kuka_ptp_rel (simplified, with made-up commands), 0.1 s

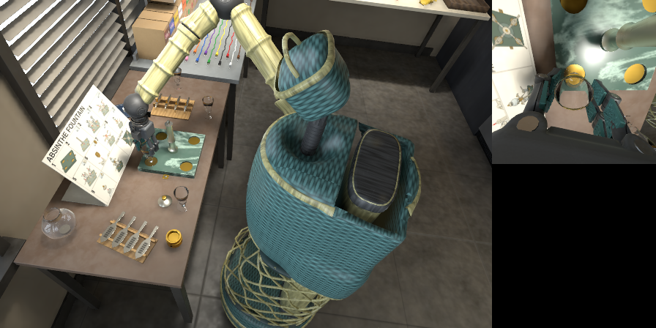R joints 128 20 40 110 119 50 154, 685 -49 877, 1 0 -100, -100 2 -1, 55. Torso joints 571. Base. Camera 34 593 1869, 19 -59 -78, -92 -39 7

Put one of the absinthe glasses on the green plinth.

PTP_REL {A1 -0.08, A2 0.01, A3 -0.07, A4 0.01, A5 -0.08, A6 -0.10, A7 0.01}
GRIP(48.8)
